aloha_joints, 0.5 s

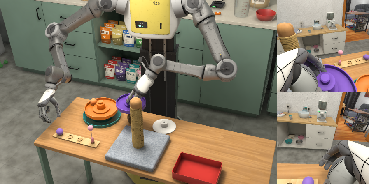R joints 6 62 -36 105 15 -39 96, 592 -420 823, 24 37 -90, 86 -50 2, 44, tips 14 20 134, 25 80 136, 7 81 136, -11 44 71. L joints 37 38 -76 130 4 -69 105, 469 -28 909, -3 -50 -86, -100 7 0, 40, tips 14 -23 134, 25 -79 136, 6 -78 135, -11 -46 60. Torso joints 782. Camera 1925 423 1988, -79 -23 -56, -24 97 -4
[0.649, 0.669, -1.326, 2.271, 0.077, -1.212, 1.833, 0.38, 0.014, -0.023, 0.134, 0.025, -0.079, 0.136, 0.006, -0.078, 0.135, -0.011, -0.046, 0.060, 0.110, 1.078, -0.635, 1.830, 0.258, -0.679, 1.668, 0.43, 0.014, 0.020, 0.134, 0.025, 0.080, 0.136, 0.007, 0.081, 0.136, -0.011, 0.044, 0.071, 0.782]

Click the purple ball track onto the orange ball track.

[0.760, 0.415, -1.413, 2.131, 0.133, -1.207, 1.766, 0.24, 0.015, -0.066, 0.117, 0.024, -0.055, 0.129, 0.006, -0.057, 0.128, -0.011, -0.046, 0.060, 0.109, 1.078, -0.635, 1.830, 0.257, -0.679, 1.669, 0.43, 0.013, 0.020, 0.134, 0.025, 0.080, 0.136, 0.007, 0.081, 0.136, -0.011, 0.044, 0.071, 0.782]
